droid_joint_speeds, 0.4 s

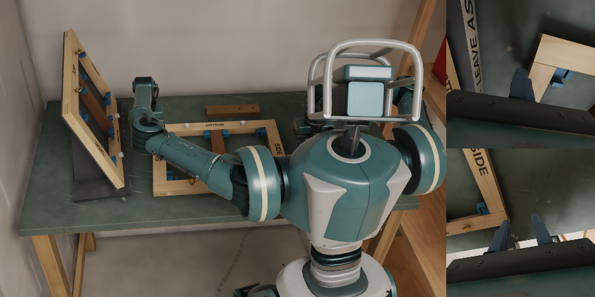R joints 87 27 -82 126 -88 97 105, 312 -56 117, 0 0 -100, -11 -99 0, 41. L joints 89 45 -101 54 -83 80 2, 577 413 30, 0 0 -100, -11 -99 0, 0. Torso joints 382. Base. Camera -717 509 1149, 71 -20 -67, -24 -97 4

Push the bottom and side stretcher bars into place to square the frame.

[0.00, 0.00, 0.00, 0.00, 0.00, 0.00, 0.00, 0.63, 0.09, -0.03, 0.01, 0.11, -0.02, 0.09, 0.13, 1.00, 0.000, 0.000, 0.000, 0.000]
